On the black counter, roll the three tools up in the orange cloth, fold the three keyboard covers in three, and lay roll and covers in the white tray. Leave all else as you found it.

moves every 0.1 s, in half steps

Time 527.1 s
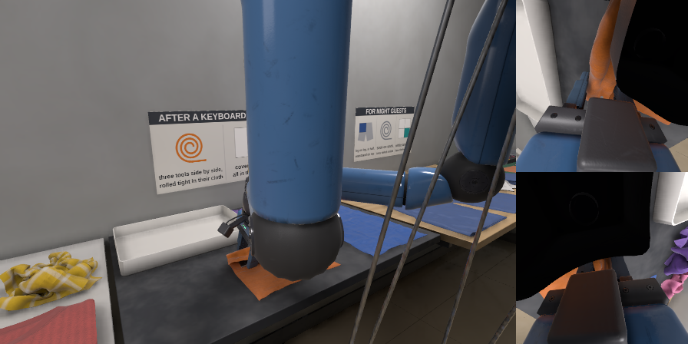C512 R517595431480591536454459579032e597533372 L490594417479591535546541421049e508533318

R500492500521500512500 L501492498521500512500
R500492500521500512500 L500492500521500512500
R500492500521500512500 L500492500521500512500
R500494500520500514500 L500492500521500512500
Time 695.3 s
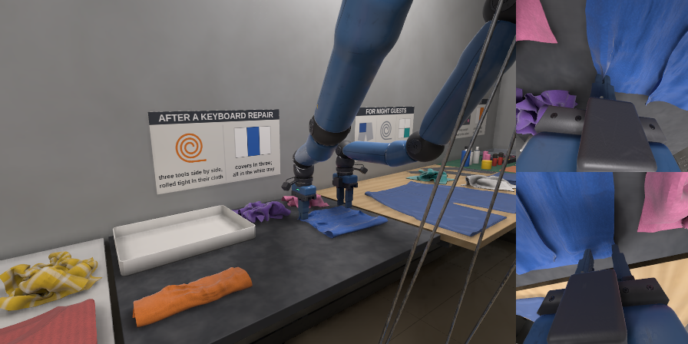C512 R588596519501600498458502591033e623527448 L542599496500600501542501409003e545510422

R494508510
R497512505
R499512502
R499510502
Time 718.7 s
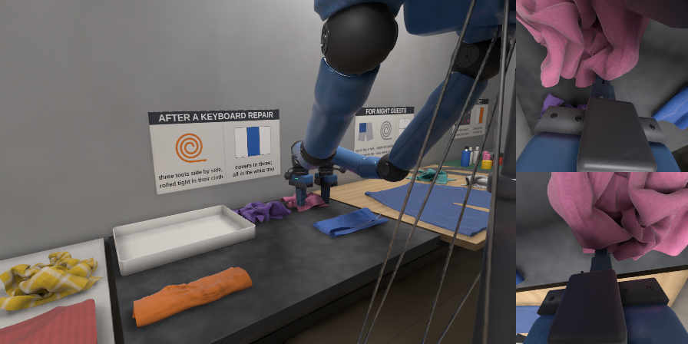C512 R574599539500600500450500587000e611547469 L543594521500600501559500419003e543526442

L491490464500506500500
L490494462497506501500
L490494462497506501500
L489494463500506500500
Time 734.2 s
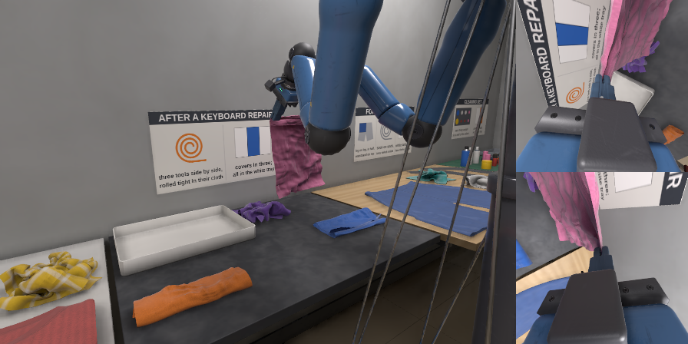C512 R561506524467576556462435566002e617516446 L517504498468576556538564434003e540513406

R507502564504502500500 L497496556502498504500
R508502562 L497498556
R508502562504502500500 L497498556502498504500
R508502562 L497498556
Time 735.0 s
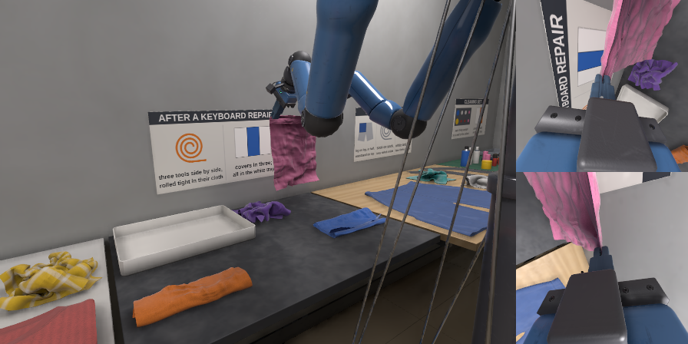C512 R562507550465573559463432563002e615510459 L518503524466573559536568436003e540503422

R508502562504502500500 L496498555
R509500561 L497498554503500502500
R508502553503502499500 L498498547
R508502546503502499500 L496496539502498504500
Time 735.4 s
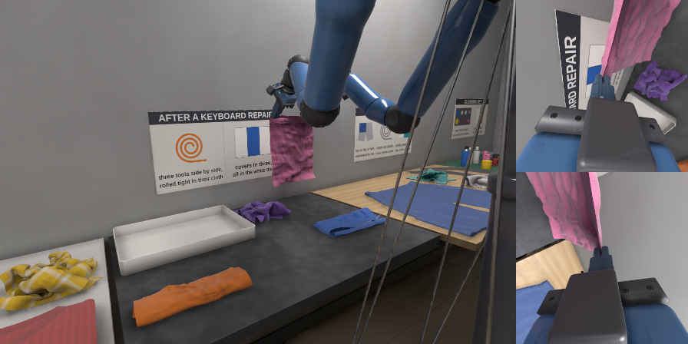C512 R563507562464572560464430562002e614507466 L519503536466572560535569437003e541498430

R507500539504502500500 L495496532
R507500532 L495498525
R508500523 L494498515
R505500515 L493500508
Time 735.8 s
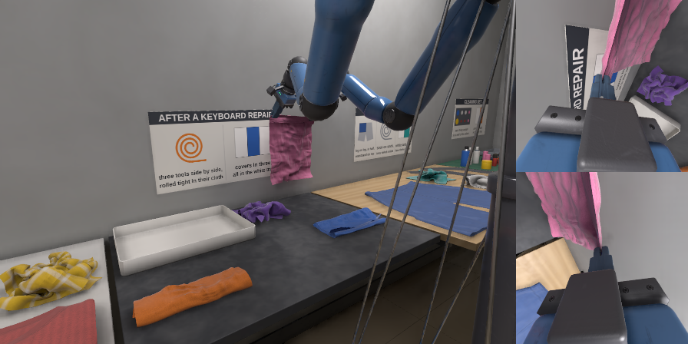C512 R563507568464570561464429561002e614505469 L519502542465571561535570438003e541494434

hold
R507500504
R507500504
hold
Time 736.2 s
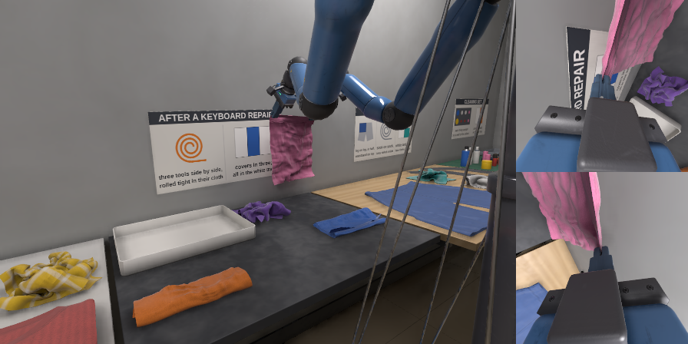C512 R563507569464570561464429561002e614504470 L519502542465571561535570438003e541494434

hold
R507504504 L494504499
R505516503e500516500 L492516498e500514500
R505534503e500532500 L492532498e500534500
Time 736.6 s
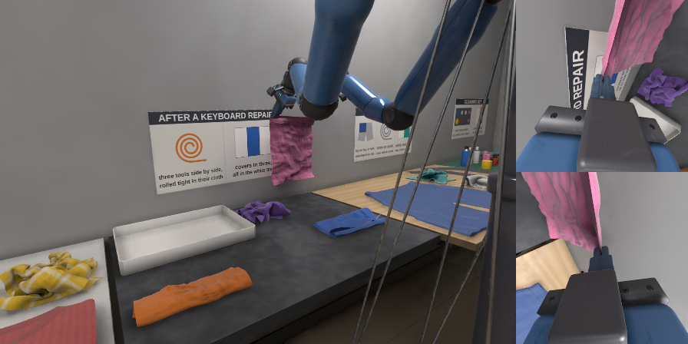C512 R563508569464570561464429561002e614506470 L519504543465571561535570438003e541495434

R505548503e501542498 L492546498e498544499
R506554506e502544497 L491552499e499544497
R506548506e503542499 L492548498e499542497
R505542503e502540501 L493542496e500540500
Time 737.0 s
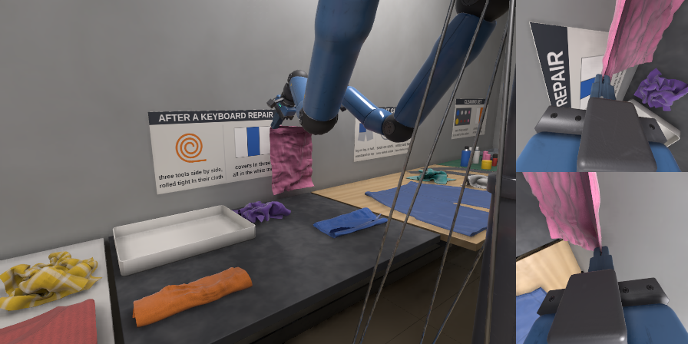C512 R563519569464570561464429561002e614515469 L519514543465571561535570438003e541504433

R505538503e500540500 L493538496e500540500
R505532503e500538504 L492532498e499538502
R507518504e499526506 L492516498e500526504
hold
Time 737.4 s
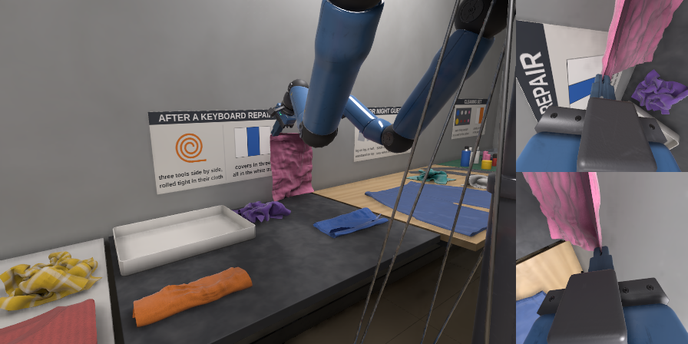C512 R563526569464570561464429561002e614523470 L519521542465571561535570438003e541512434

hold
hold
hold
R505502503
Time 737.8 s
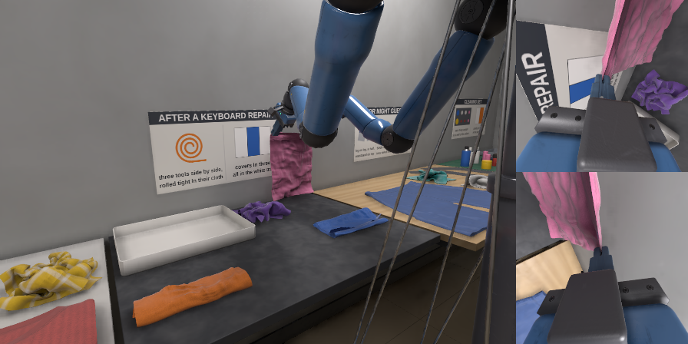C512 R563525569464570561464429561002e614523470 L519521542465571561535570438003e541512434

hold
hold
hold
hold
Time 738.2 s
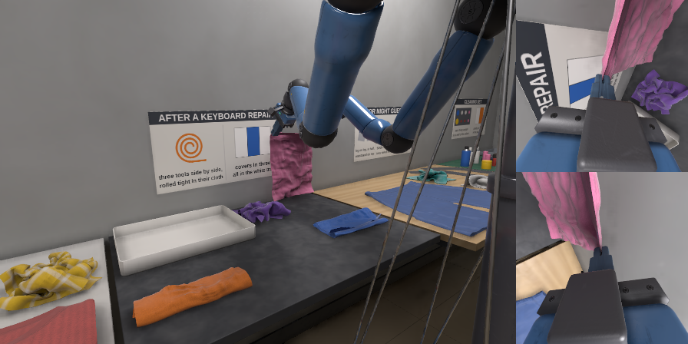C512 R563526569464570561464429561002e614523470 L519521543465571561535570438003e541512434

hold
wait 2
R509506501 L494506494
R512512495 L498512487
R518520485498504499500 L504518477
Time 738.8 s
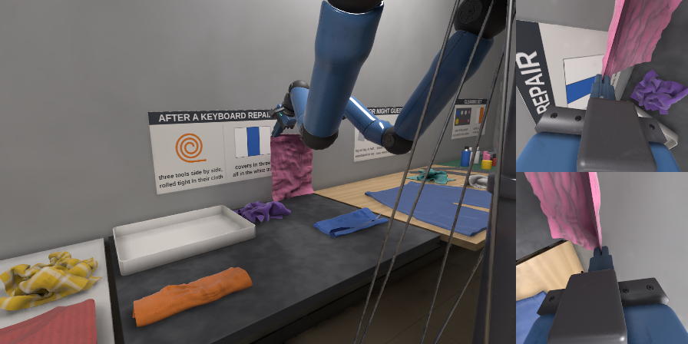C512 R564527568464570561464429561002e614524469 L520523541465571561535570438003e541513433

R524524475497504498500 L508520466497496501500
R530524464496504495500 L514522455496496500500
R534524457494502494500 L519524448494498499500
R536524454494502494500 L522524446492498498500
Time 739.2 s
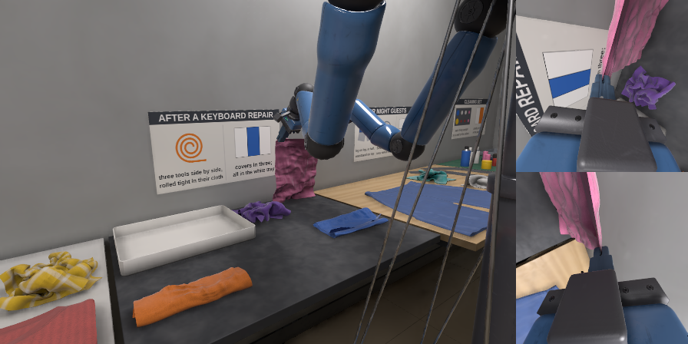C512 R569532558466574558463432564002e617528462 L525527532467573559536568436003e543519426

R536524454492502493500 L523522444490496497500
R536526454492502493500 L522526446490496497500
R535530456492502493500 L522530446489498498500
R532534456491502492500 L520534447488498497500
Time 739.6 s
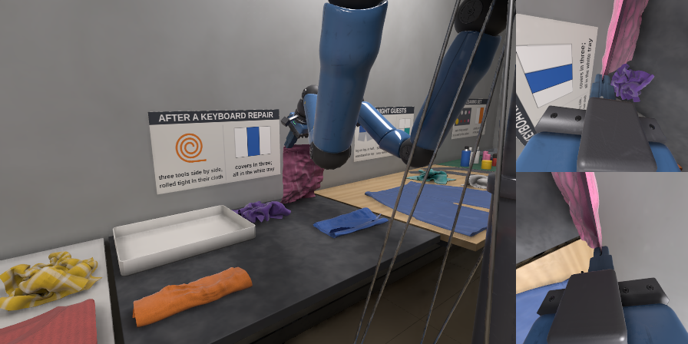C512 R575537549468577555461437567002e622532454 L531532522469577555539563433003e545524419

R532534456491502492500 L519536448489496496500
R531536458491502492500 L520538449489498496500
R533538459491502492500 L520538449489498496500
R533540459489502491500 L520540449489498496500
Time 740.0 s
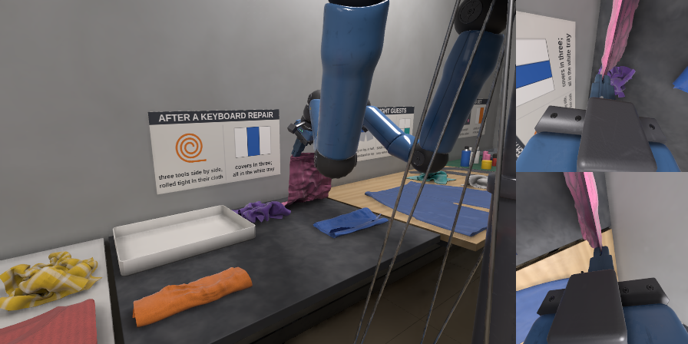C512 R581545537472583548459445572002e625535447 L538541510473583549542556428003e546528412

R530540460489502491500 L522542450486498496500
R529542462489502491500 L520544454486498496500
R529544462489502491500 L518546453487498495500
R529544462489502491500 L520546454485498494500
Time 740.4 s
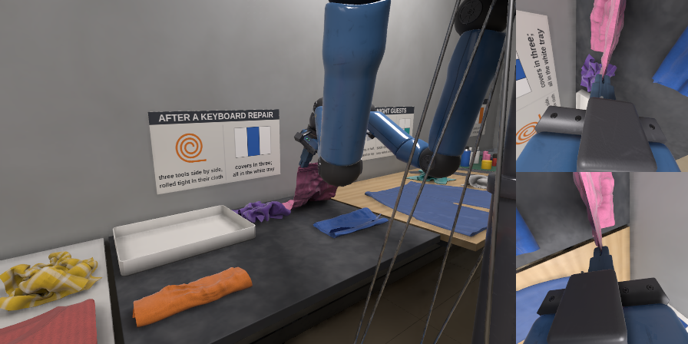C512 R586554528476588540456453577002e628537439 L543550500477588541544547424003e547532405

R529544462487502490500 L520546454484498495500
R529546462487502490500 L518546453484498495500
R528546463487502490500 L520548454485498494500
R527548465487502490500 L519550455485498494500
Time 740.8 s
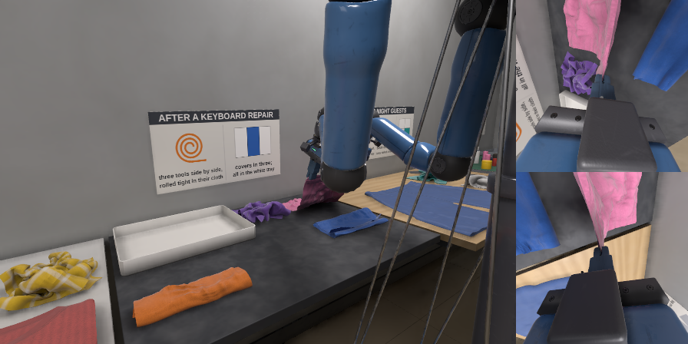C512 R592564519481593532454463581002e631538433 L549560491481593532547537420003e547534399

R526550467487502490500 L518552457483498493500
R524552470485500489500 L516554461482498492500
R523552472484500488500 L514556464482500492500
R520548477485502489500 L512552468483500493500
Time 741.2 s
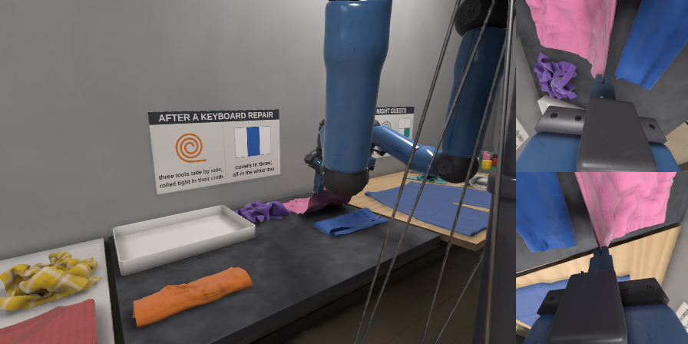C512 R596575512488597521452476584002e633539429 L553571484488597522549525416003e547535395

R518542481489502491500 L508544470486498496500
R515532486492500493500 L504532477489498498500
R511520493494500494500 L502522485492498498500
R507510500 L499512490
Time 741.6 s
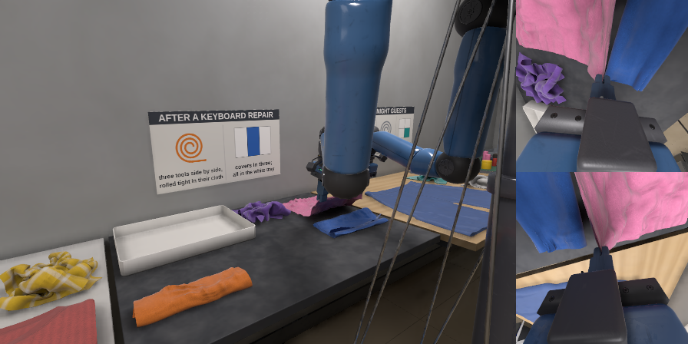C512 R598580509491598515451482585002e633539428 L555577480491598517550519415003e546536394

hold
R503502502 L493502496496500502500
L493502496
hold
hold
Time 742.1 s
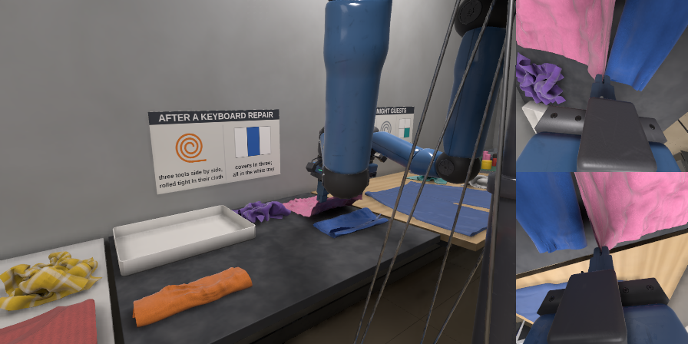C512 R598580509491598515451483586002e633539428 L555577480491598516550518415003e546536394

R504504505 L494506499
R503508506498502496500 L492510502496498500500
R501512510496502495500 L489514507492498498500
R498514511494500494500 L486516513489500498500
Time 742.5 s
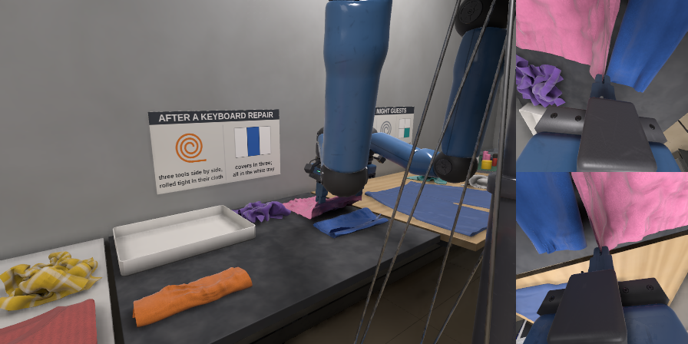C512 R597582510492599512451486586002e633539430 L554579482493599513550515415003e546535396

R497516512492500493500 L486520513488500497500
R497518512492502493500 L485520514489500496500
R497518512492502493500 L485522514490500497500
R499514513492500493500 L485520514492498498500
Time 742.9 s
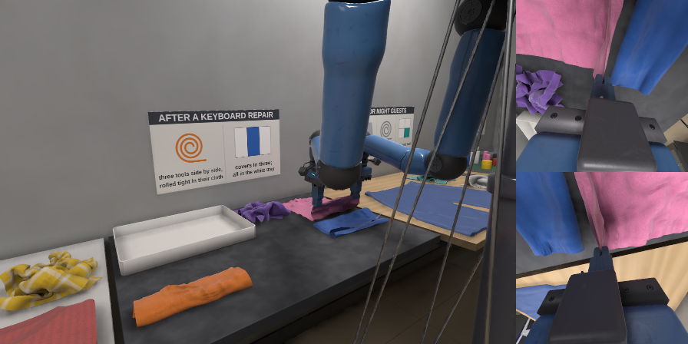C512 R596586512496600506451493587002e630538435 L552583486497600506550507414003e546533402

R500514512492500493500 L485520514492498498500
R500514512494500494500 L486522515489500498500
R499514513494500494500 L485522514489500498500
R499514513494500494500 L485520514492500498500
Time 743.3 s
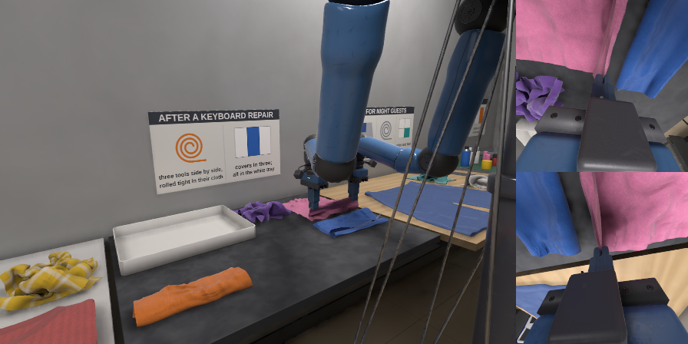C512 R595589514499600500451499587002e628537440 L550587490500600501550501414003e545530409

R496512514494500494500 L484518516492500498500
R496512514494502494500 L483518518492498498500
R497510517494502494500 L483516518492498498500
R497510517494500494500 L483514518492500498500
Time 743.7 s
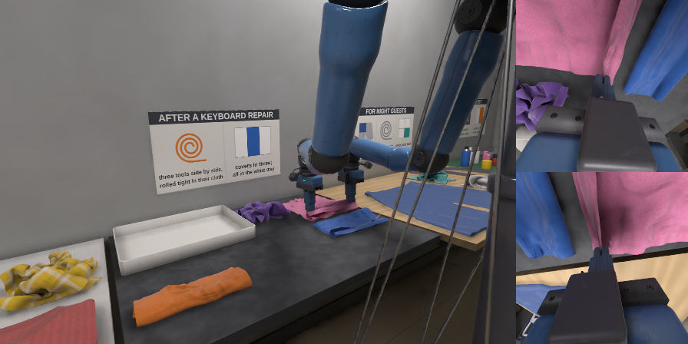C512 R593591517502600495451505587002e625536446 L547590494503600496551495414003e543526416

R497510517494500494500 L483514518491500499500
R498508515494500494500 L482512515491500499500
R499506513496500495500 L484508512494500499500
R499504509 L488506505
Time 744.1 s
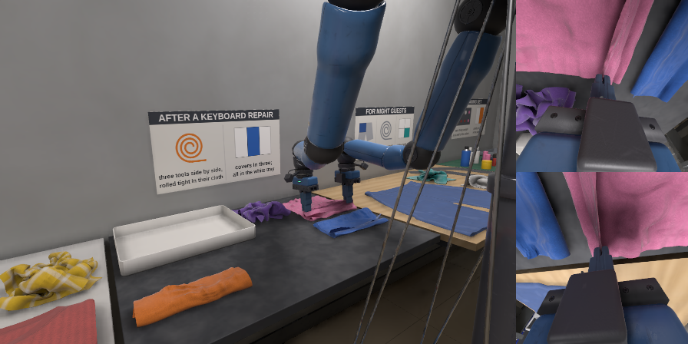C512 R592593520504600491451510587002e623534451 L545592498506600492550490414003e542521423

R502502504499500497500 L491504499
hold
hold
hold
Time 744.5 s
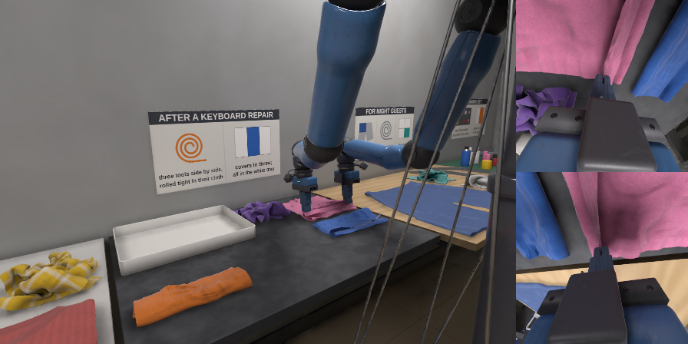C512 R592593520504599491451510587002e622533452 L545593498505600492550490414003e542521424

R505500503501500498533 L493504496498498503533
hold
R505500503 L492502498
R501500503 L496498500
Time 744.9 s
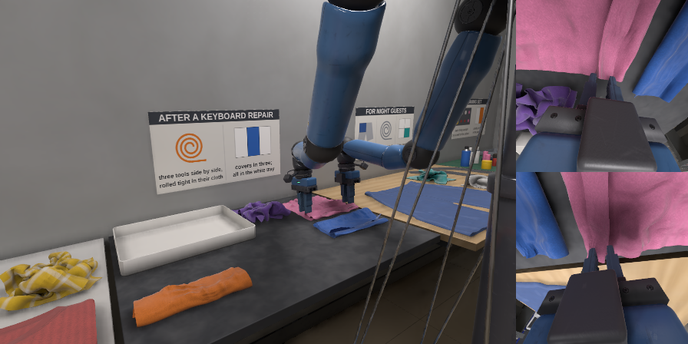C512 R593593520505600491451510587026e622533452 L544593498504600491551490415030e542521424

R499498502503500499500
L499498502502500501500
R497496498502498501500 L502496501503502502500
R494494499503498502535 L506494501503500502535
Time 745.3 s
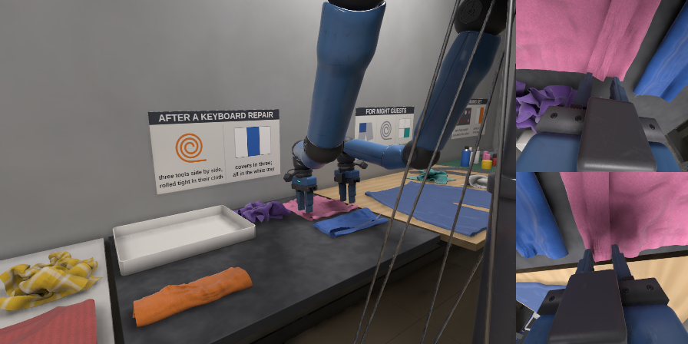C512 R592592520504600493451508587035e622533452 L544592498503600493551492414036e542521424

R490492497505500503500 L512492500505500503500
R489488496507500504500 L514488499507500504500
R487486495507500504500 L514486499507500504500
R487486495507500504500 L512488500507500504500
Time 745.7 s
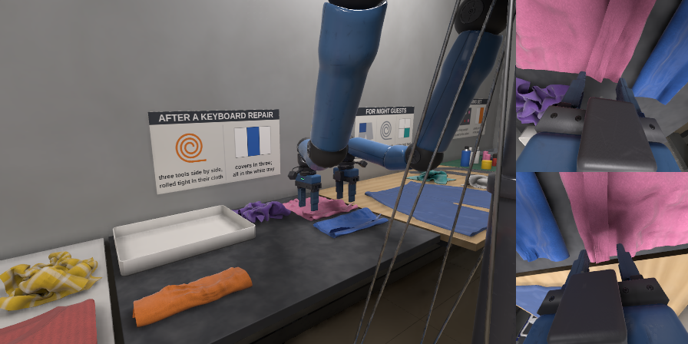C512 R589589519502600498451502587059e623534449 L547590498500600498551498414065e544523421

R491490495505500503500 L512490500
R495494497 L509492501503500502500
hold
hold
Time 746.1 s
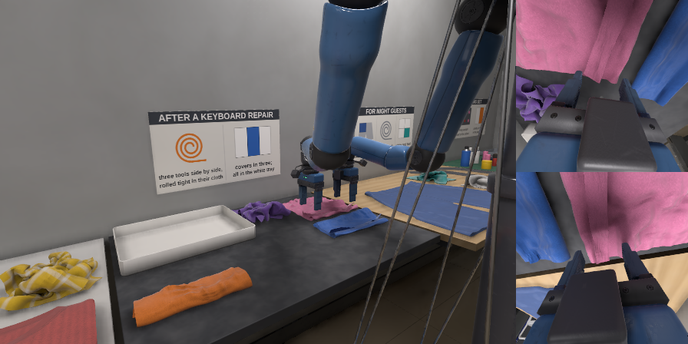C512 R588588519501600500451500587070e623535448 L549588498499600500551501414071e545525419

hold
hold
hold
L498500499
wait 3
R497504501 L498504503500500500508
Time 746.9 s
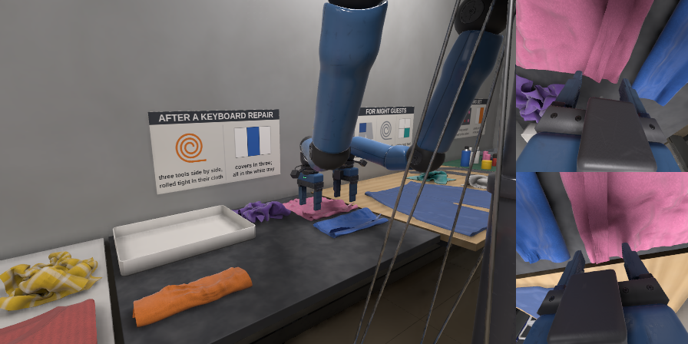C512 R588588519501600500451501587070e623535448 L548589498499600500551501414071e545524419

R496510500 L492512509
R494516499 L489520515
R493522500 L488524516
R493520500 L490524513
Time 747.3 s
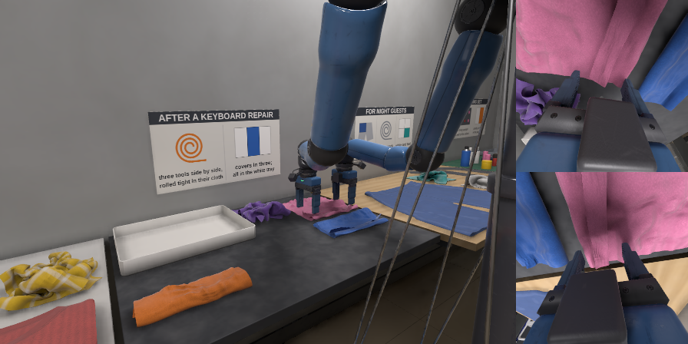C512 R587592519501600500451501587070e623535448 L546593501499600500551500414079e544522422

R496516500 L493524508
R496514500 L497522505
R497512501 L499520502
R492508509 L499512502
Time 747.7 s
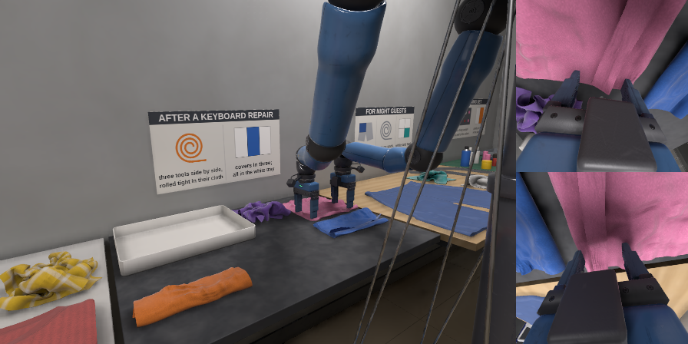C512 R586595519501600500451501587070e622534448 L545598502499600500551500414079e544520425

R489504519 L499506502
R486504524 L500504500
R483502529
R482500531
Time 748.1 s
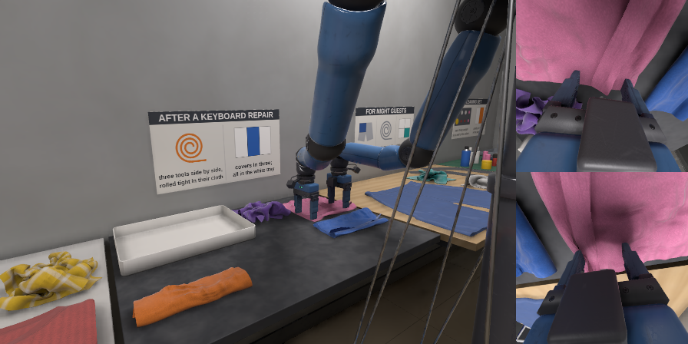C512 R583596524501600500451501587070e619532454 L545599503499600500551500414079e543520425

R482500531
R480500535502500501500
R479500536 L500502500
R480500535
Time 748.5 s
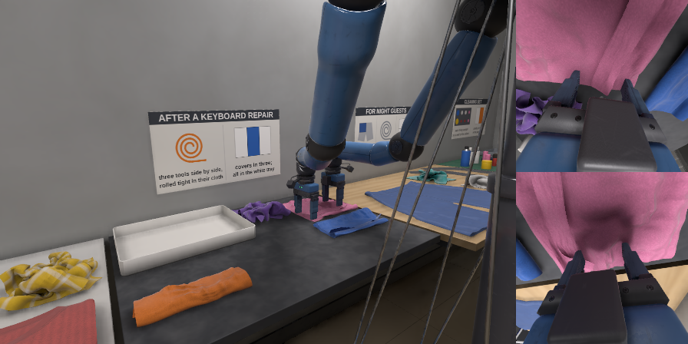C512 R579597532500600500451500587070e615528462 L545599503499600500551500414079e543520426

R480498535
R480498535
R480500535
R481500533
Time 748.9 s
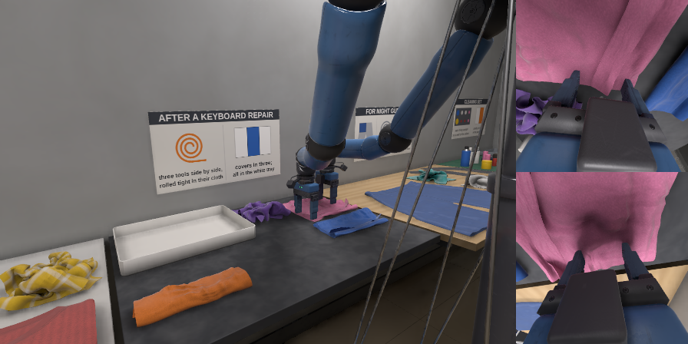C512 R574597540500600500451500587070e610522470 L545599503499600500551500414079e543520426

R485502530
R489506523
R491510516
R495510509
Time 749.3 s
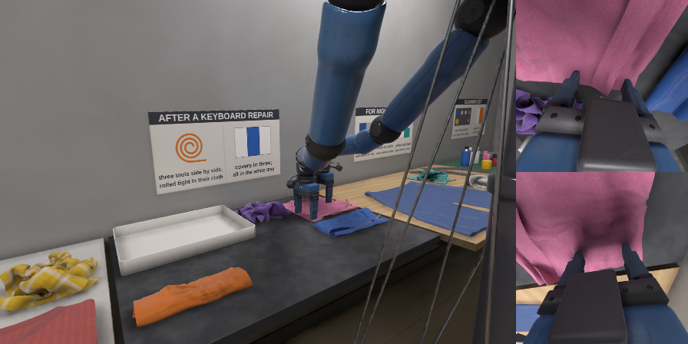C512 R571598545500600500451500587070e607515478 L545599503499600500551500414079e543520426

R497508505
hold
hold
hold
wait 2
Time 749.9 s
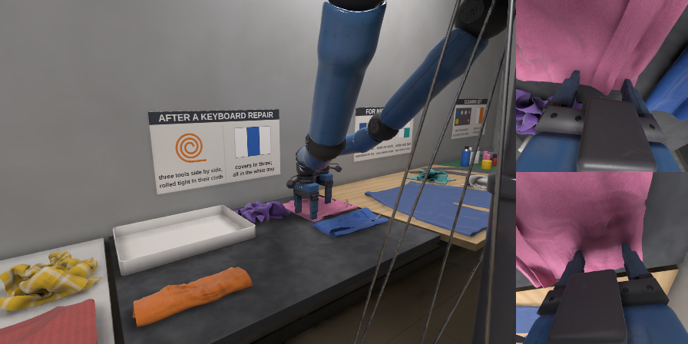C512 R571599546500600500451500587070e606513479 L545599503499600500551500414079e543520426

R500496500500500500510 L500496500500500500507
R501490498 L500490500
R503480499 L498482499
R504472498 L497474501
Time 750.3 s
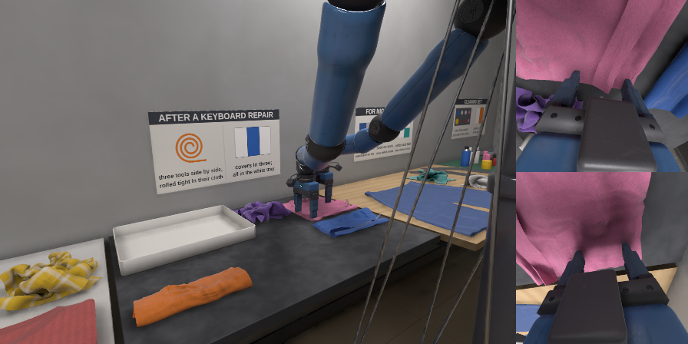C512 R571597546500600500451500587077e607515478 L545597503499600500551500414079e543520425

R504468493 L497470501
R508472486500500500514 L499472502500500500516
R515480470 L501480505
R523488453498500499500 L503488511
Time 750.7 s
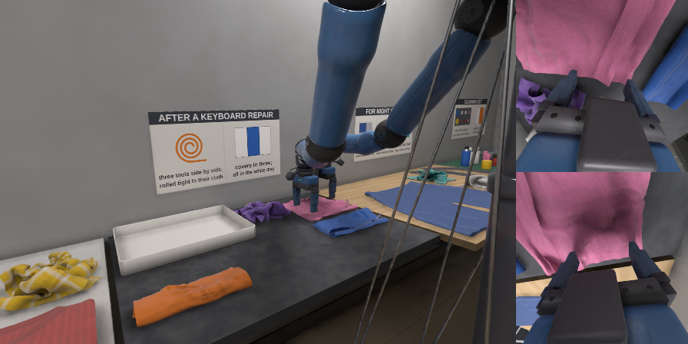C512 R573591542500600500451500587094e610521472 L545591503499600500551500414094e543520424

R527492442 L505492512498500499500
R527494437498500499500 L505492512
R528496435 L503494511
R527496442498500499500 L503494511
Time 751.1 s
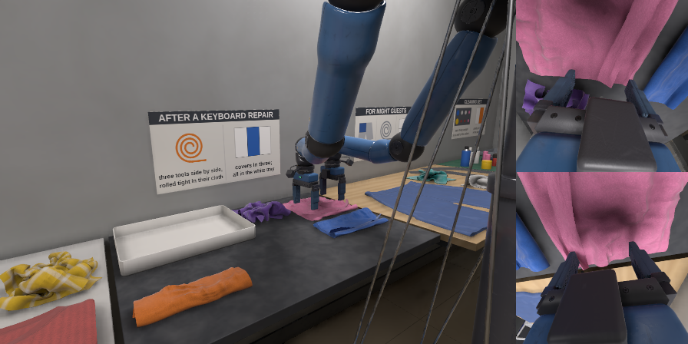C512 R579589529501600500451501587094e617530458 L545590506500600499551499414094e543518428

R520496458 L503496506498500499500
R511498474 L501498505
R505500487
hold
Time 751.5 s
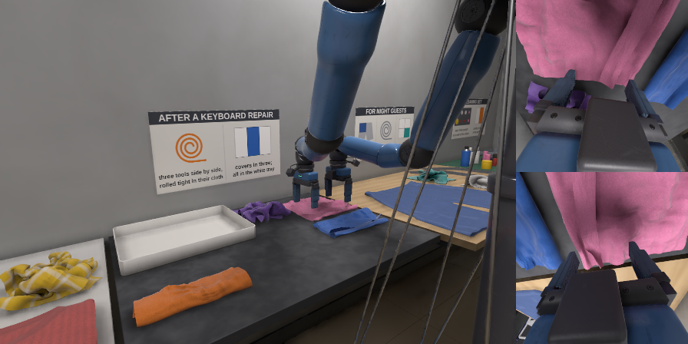C512 R582589522501600499451501587094e620533452 L546589508500600498551498414094e544516430

hold
L501498498
hold
R497498498 L497500498 B500500499
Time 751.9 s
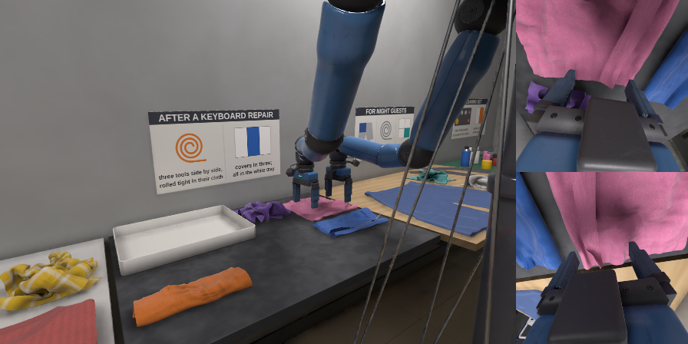C512 R582589522501600499451501587094e620533452 L546589507500600498551498414094e544516430

R489500498500498500500 L491500495500498500500 B501500496
R480500498500496500500 L484500491500496500500 B501500491
R475500495500494500500 L477500489500494500500 B501500487
R469500494500494500500 L471500486500494500500 B501500484
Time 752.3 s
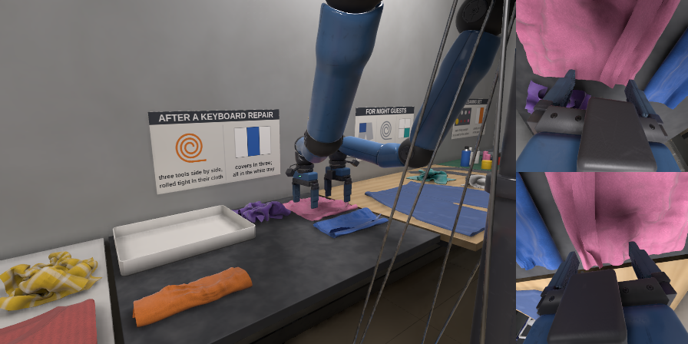C512 R582589522501600499450502587094e620532453 L545589507500600498551498414094e543518429

R466498492500494500500 L469500482500492500500 B501500482
R463498492500492500500 L466498483500492500500 B501500480
R463500492500492500500 L469498482500492500500 B501500481
R466500492500494500500 L471500486500494500500 B501500483
